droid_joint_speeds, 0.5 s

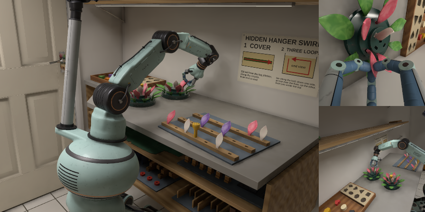R joints 12 39 61 42 76 -70, 624 24 87, 11 60 -79, 67 54 51, 4, tips 0 -10 132, 10 6 132, -8 4 132. Torso joints 167. Base. Camera -830 -818 499, 77 55 -32, 59 -81 2

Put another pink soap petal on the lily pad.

[-0.01, 0.00, 0.01, -0.02, -0.02, 0.00, 1.00, 0.000, 0.000, 0.000, 0.000, 0.000, 0.000, 0.000, 0.000, 0.000, 0.000, 0.000, 0.000, 0.000]
